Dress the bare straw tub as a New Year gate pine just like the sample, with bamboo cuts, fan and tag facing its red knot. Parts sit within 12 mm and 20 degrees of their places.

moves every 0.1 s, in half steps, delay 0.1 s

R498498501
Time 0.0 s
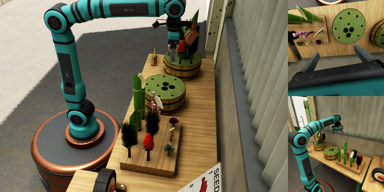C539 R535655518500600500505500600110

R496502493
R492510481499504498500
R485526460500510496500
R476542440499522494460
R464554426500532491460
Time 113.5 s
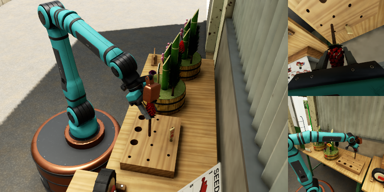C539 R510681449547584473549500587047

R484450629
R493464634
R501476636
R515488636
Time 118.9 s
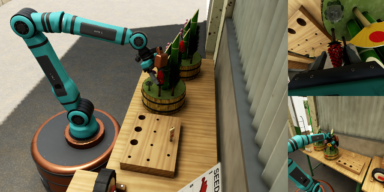C539 R522690521548584475547500588063

R468392492504472511500
R473404471506468515500
R480424454506466515494
R489452431505462518500
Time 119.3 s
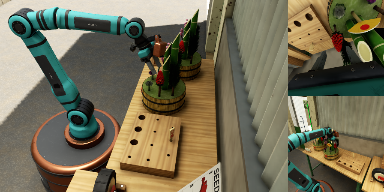C539 R518674518545588485532500595060

R500476411504458520481
R513500395502450524500
R524520385502444529488
R534536383500440530500
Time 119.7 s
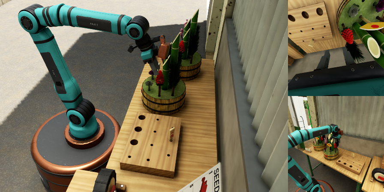C539 R519672503536593497506500600029

R542544384498438530500
R546550388496438530500
R549554389493440529500
R546558388489442526500
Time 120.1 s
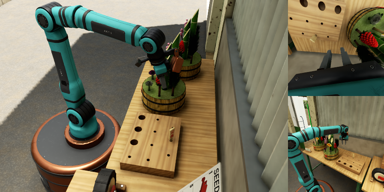C539 R526680484519598506472500596029

R542562386488444525500
R532568387487450523500
R525576391488456520500
R515580406490466515500
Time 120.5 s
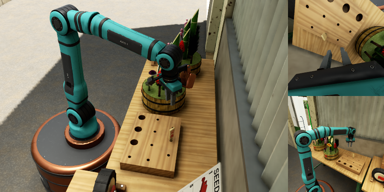C539 R533691465504600503445500584029

R508578423493478508500
R503566451495488503500
R501550472
R499530489
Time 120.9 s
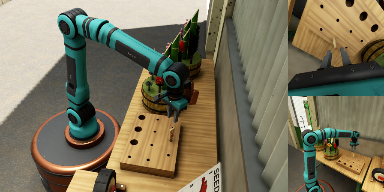C539 R534703455500600500437500578029

hold
hold
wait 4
R500496504
hold
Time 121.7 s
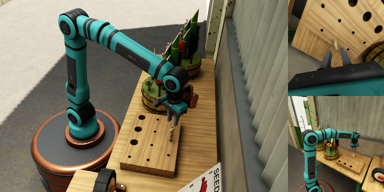C539 R534705454500600500437500578029

hold
hold
hold
R496508502
R496520502
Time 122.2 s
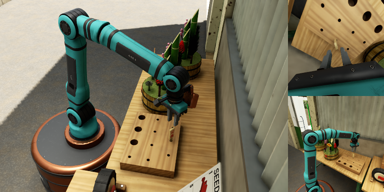C539 R534705455500600500437500578029

R496538502
R498550501501500502495
R498554501
R498552501500500500495
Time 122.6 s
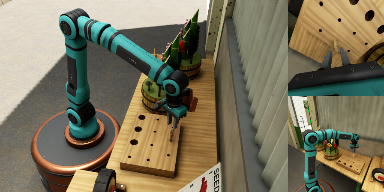C539 R534713455500600500437500578024

R498538501500500500495
R497528504500500500495
hold
hold
